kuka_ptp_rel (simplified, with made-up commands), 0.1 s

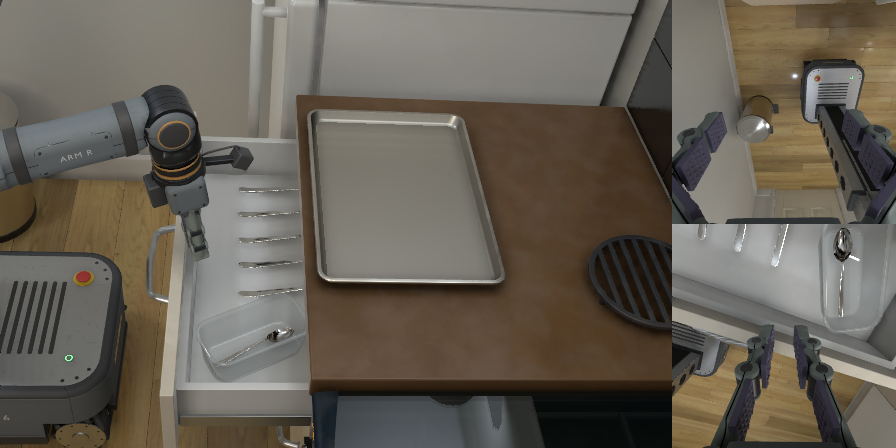R joints -1 69 110 69 -88 0, 444 -412 158, 14 3 -99, 32 -95 2, 19. L joints 1 139 116 136 -72 18, 401 337 386, 0 0 -100, 0 -100 0, 106. Torso joints 715. Camera 503 -1300 1077, 11 71 -70, 99 -6 9

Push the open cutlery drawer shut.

R: PTP_REL {A1 -1.14, A2 -0.68, A3 4.13, A4 -1.74, A5 -0.68, A6 5.63}
L: PTP_REL {A1 0.05, A2 -0.04, A3 0.02, A4 -0.03, A5 -0.04, A6 0.03}
